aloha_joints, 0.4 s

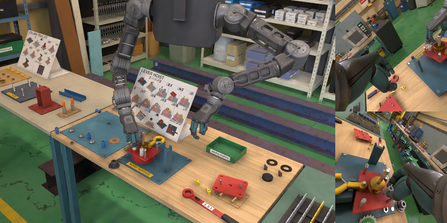R joints 4 20 -31 98 28 -54 -12, 462 -78 89, 0 4 -100, 75 66 3, 9, tips 15 36 124, 24 60 125, 6 58 125, -11 43 56. L joints 40 68 -69 120 40 -46 37, 463 231 215, -1 1 -100, -90 43 1, 26, tips 15 -26 124, 23 -67 125, 6 -67 125, -10 -40 66. Torso joints 603. Base. Camera 1636 538 947, -83 -32 -46, -37 93 2
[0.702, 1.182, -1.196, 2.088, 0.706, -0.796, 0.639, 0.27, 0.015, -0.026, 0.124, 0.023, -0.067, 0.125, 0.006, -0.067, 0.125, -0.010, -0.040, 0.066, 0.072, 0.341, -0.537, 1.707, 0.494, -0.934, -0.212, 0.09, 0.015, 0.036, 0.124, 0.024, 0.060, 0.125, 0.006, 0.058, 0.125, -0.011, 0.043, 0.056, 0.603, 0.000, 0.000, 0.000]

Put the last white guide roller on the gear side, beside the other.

[0.702, 1.182, -1.196, 2.088, 0.706, -0.796, 0.639, 0.27, 0.015, -0.026, 0.124, 0.023, -0.067, 0.125, 0.006, -0.067, 0.125, -0.010, -0.040, 0.066, 0.071, 0.336, -0.542, 1.675, 0.496, -0.906, -0.225, 0.00, 0.016, 0.052, 0.119, 0.022, 0.051, 0.122, 0.006, 0.051, 0.122, -0.011, 0.043, 0.056, 0.603, 0.000, 0.000, 0.000]
